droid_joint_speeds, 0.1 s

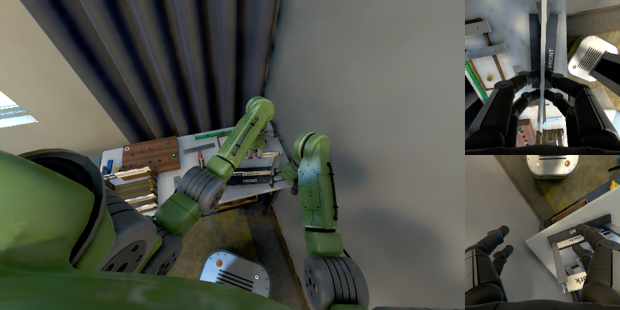R joints -16 -30 83 53 129 135 55, 444 -93 232, 0 0 -100, 0 100 0, 104, tips 18 -60 147, 18 60 146, -18 60 146, -18 -60 146. L joints -15 3 63 35 45 -126 81, 552 74 222, 0 0 -100, -93 -37 0, 0, tips 18 8 146, 18 -8 146, -18 -8 146, -18 8 146. Torso joints 844. Base. Camera 101 21 897, 52 17 -84, 31 -95 0

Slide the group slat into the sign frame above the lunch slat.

[0.00, 0.02, -0.01, -0.02, 0.00, 0.00, 0.00, 0.17, 0.000, 0.000, 0.000, 0.000, 0.000, 0.000, 0.000, 0.000, 0.000, 0.000, 0.000, 0.000, 0.00, 0.09, -0.52, 0.08, -0.34, 0.57, -0.34, 1.00, 0.000, 0.000, 0.000, 0.000, 0.000, 0.000, 0.000, 0.000, 0.000, 0.000, 0.000, 0.000, -0.001, 0.000, 0.000, 0.00]
